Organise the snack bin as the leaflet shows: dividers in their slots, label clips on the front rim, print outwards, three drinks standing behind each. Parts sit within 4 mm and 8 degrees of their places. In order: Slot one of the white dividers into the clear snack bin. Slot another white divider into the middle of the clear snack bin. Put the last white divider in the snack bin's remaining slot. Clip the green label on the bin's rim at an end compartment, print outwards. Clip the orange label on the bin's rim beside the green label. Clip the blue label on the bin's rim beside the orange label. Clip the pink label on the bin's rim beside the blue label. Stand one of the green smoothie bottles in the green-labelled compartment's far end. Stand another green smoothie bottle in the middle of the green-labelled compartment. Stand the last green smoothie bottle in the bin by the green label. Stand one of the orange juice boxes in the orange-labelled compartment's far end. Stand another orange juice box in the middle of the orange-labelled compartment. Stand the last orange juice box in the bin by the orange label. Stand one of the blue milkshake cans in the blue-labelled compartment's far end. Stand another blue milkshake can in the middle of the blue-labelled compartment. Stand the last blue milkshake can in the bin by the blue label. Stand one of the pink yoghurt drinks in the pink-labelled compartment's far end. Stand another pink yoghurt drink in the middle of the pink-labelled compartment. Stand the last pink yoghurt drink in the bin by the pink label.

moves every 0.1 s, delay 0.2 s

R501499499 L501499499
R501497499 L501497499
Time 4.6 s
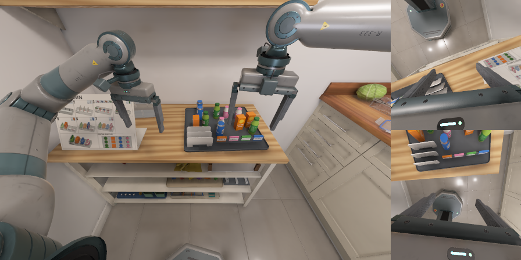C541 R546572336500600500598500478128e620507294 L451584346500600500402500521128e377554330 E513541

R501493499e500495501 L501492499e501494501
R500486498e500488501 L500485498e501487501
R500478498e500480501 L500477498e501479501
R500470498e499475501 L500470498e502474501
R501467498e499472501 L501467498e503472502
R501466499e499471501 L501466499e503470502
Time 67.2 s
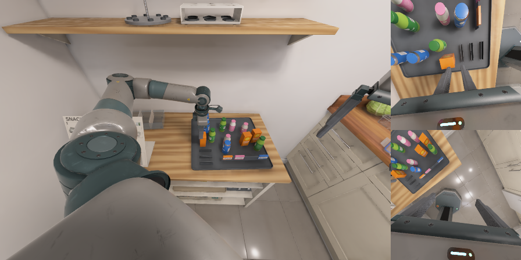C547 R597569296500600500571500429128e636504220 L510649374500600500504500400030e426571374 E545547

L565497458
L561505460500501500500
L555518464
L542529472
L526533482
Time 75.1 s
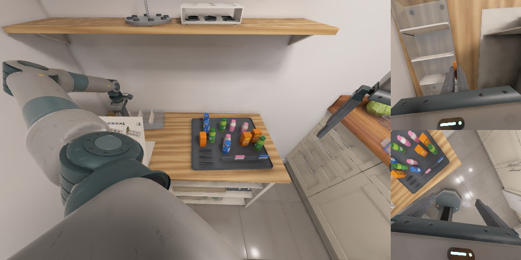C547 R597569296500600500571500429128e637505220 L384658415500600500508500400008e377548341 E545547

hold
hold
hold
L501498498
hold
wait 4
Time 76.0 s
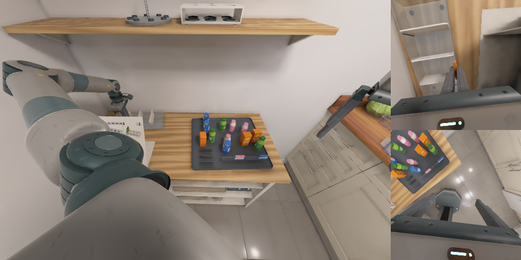C547 R597569296500600500571500429128e637505220 L384658415500600500508500400008e377548342 E545547

hold
L500503499
L500507499
L501510499
L501511499
L500511499
L500512498
L499512498
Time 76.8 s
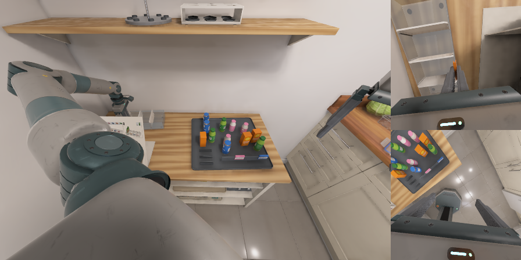C547 R597569296500600500571500429128e637505220 L384662415500600500508500400008e378549343 E545547

L500511499
L500507499
hold
hold
hold
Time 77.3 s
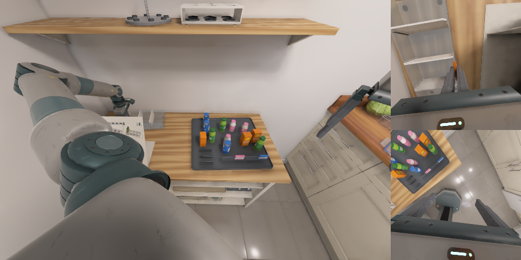C547 R597569296500600500571500429128e637505220 L384666415500600500508500400008e380551345 E545547

L500499499500500500522
hold
hold
hold
L500497498
L500487498
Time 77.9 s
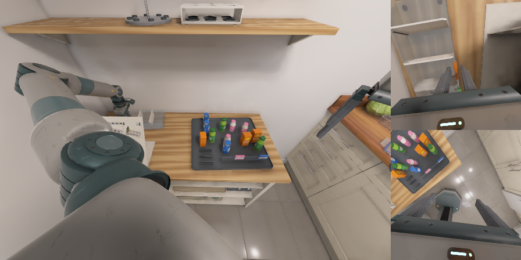C547 R597569296500600500571500429128e637505220 L384667415500600500508500400030e380551345 E545547

L501475498
L508459497e488490485
L518450496e487489483
L536456492
L553469489
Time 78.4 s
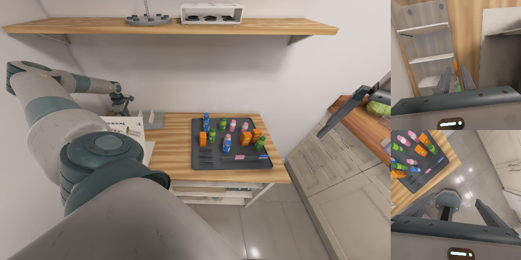C547 R597569296500600500571500429128e637505220 L385659415500600500508500400030e378549342 E545547

L566483487
L572491487
L575494486500501500500
L575495485
L575495485
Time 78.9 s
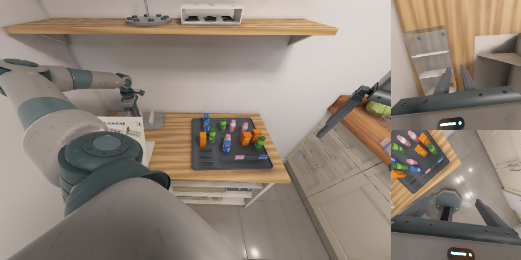C547 R597569296500600500571500429128e637505220 L407649412500600500508500400030e376546340 E545547

L575495485500501499500
L575496484
L575496483
L574496482
L574496481
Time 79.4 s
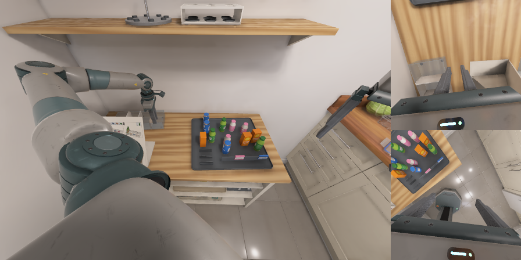C547 R597569296500600500571500429128e637505220 L437648406500600500507500400030e382550347 E545547

L574496480
L574496479
L573496479500501500500
L573496478e545520531
L573496477
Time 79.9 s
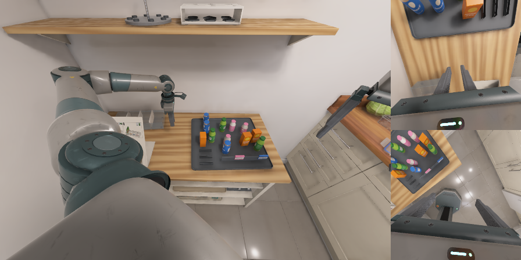C547 R597569296500600500571500429128e636505220 L466647399500600500507500400030e393557357 E545547

L573495476
L572495476500501500500
L572495475
L572496474
L572496474500501499500
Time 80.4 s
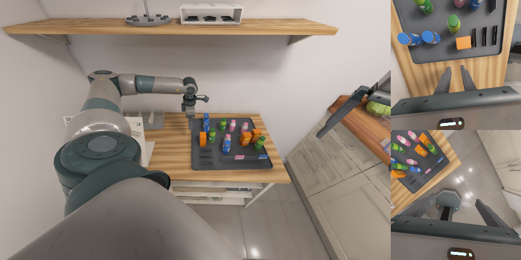C547 R597569296500600500571500429128e636505220 L495646391500600500506500400030e411565369 E545547

L572496474e568513519
L572496473
L572496472
L571495472501501500500
L571496472
